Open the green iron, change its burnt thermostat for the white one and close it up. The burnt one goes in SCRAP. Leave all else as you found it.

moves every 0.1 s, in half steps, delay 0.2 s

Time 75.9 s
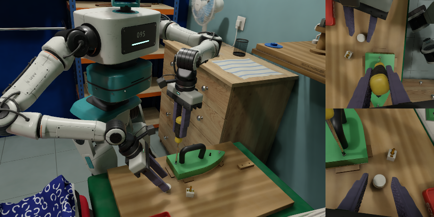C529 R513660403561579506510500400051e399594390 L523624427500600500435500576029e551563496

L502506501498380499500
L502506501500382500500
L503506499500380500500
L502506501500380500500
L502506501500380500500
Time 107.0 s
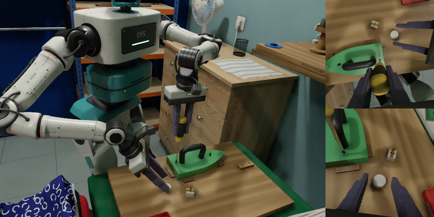C529 R513660403561579506510500400051e399594390 L523623427500600500412500452029e551565496

L501506503500380500500
L502506501500380500500
L499506502500382500500
L499506502500390500500
L500506500502430501500
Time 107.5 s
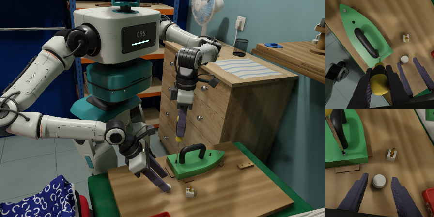C529 R513660403561579506510500400051e399594390 L523623427500600500504500400029e551568496

L500506500502472501500
hold
hold
R500500500500500500494 L502490501
R502496501 L502468501500502500500
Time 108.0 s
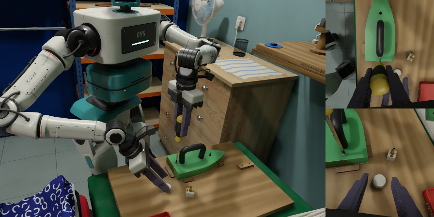C529 R513660403561579506510500400051e399594390 L523623427500600500554500416029e551569496

R511476512499496497500 L502430501500512500500e506440499
R525450528500492496500e505500496 L505406503500528500500e506408502
R543420549503486492500e530510493 L529414511500556500500e515408517
R559402568502480489500e550518489 L556438524500582500500e529438533
R566414575503478488500 L586466536500594500500
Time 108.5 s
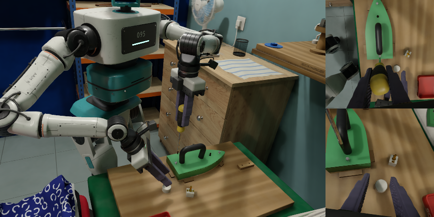C529 R516655406563578508513500401045e400594390 L524610427500600500545500411029e551557496

R566440578503478488500 L603488542500598500500
R565474577503478488500 L612500548502600501500
R560500569503480488500 L612502548500600500500
R545510552504484490500 L607500544500600500500
R526510533503490492500 L594500539501596498500
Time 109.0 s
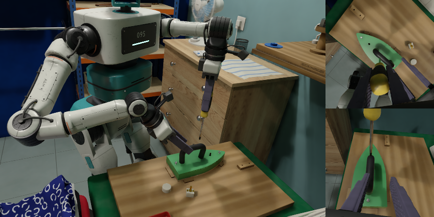C529 R533636426567570523532500405045e416602390 L547602437500600500462500408029e562550509

R512504515 L565500528501572498500
R502502504 L537500516501546498500
R500500500 L516498508501522498500
hold
L500500500498502499500
